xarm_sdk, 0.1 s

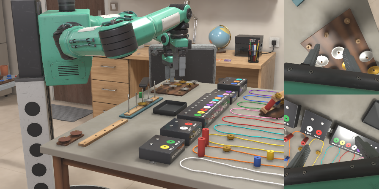R 461 -324 244, 0 0 -100, 0 100 0, 110. L 529 231 76, -1 -1 -100, -20 98 -1, 56. Base. Camera 156 -1776 569, 11 96 -27, 99 -12 -2
right.set_servo_cartesian([460.7, -323.5, 244.3, -180.0, 0.0, 180.0])
right.set_gripper_position(850)
left.set_servo_cartesian([529.5, 230.6, 76.1, -179.6, -0.4, -168.7])
left.set_gripper_position(433)
base.move(0.0, 0.0, 0.0)

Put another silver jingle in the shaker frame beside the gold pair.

right.set_servo_cartesian([460.9, -323.2, 244.6, -180.0, 0.0, 180.0])
left.set_servo_cartesian([549.3, 258.0, 63.5, -179.9, 0.0, -169.4])
base.move(0.1, -0.1, 0.0)
